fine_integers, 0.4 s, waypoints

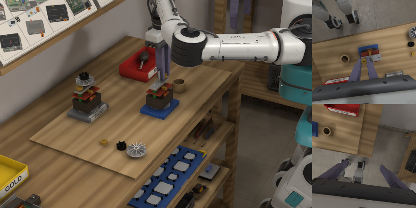R 355 -153 205, 0 0 -100, 0 -100 0, 128. L 485 203 127, 0 0 -100, 9 100 0, 20. Base. Camera -198 1517 955, 40 -74 -54, -89 -46 -3
35519,-15300,20466,31414,-18,-9,12800,48463,20291,12703,-1488,-31378,-35,2011,0,0,0

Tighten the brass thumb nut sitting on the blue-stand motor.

35509,-15307,20467,31418,-19,-5,12800,48459,20303,12804,-5874,-30871,-71,3508,6,-2,-1
